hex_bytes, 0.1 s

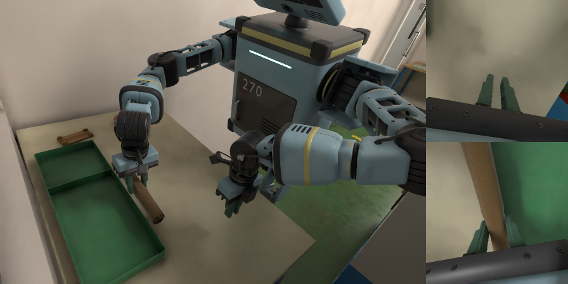R -145 537 524, 1 100 0, -78 1 -62, 30. L 129 515 450, 0 100 0, 78 0 63, 15. Base. Camera 1465, 8 55 83, 99 -15 0

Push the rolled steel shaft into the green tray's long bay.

800800800800800800D14800800800800800800DD78348117FF
